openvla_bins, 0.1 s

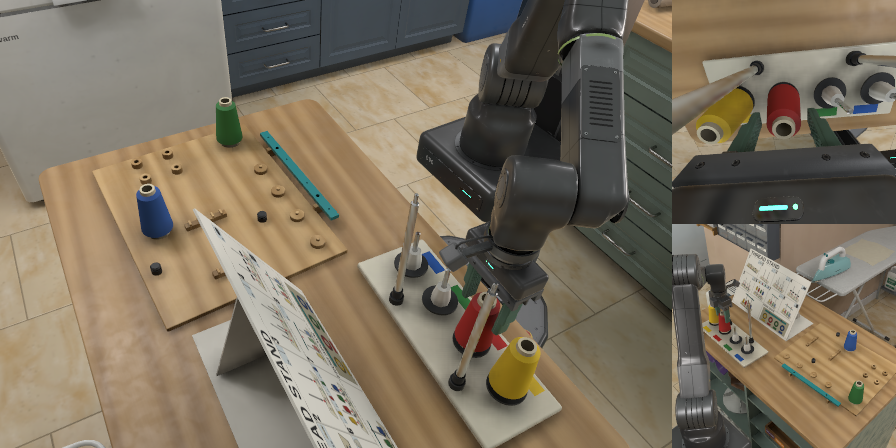R 213 119 794, -5 70 72, -46 -65 60, 60. Base. Camera 764, 4 -70 -72

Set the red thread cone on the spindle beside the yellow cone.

128 115 121 128 128 128 139 128 128 128
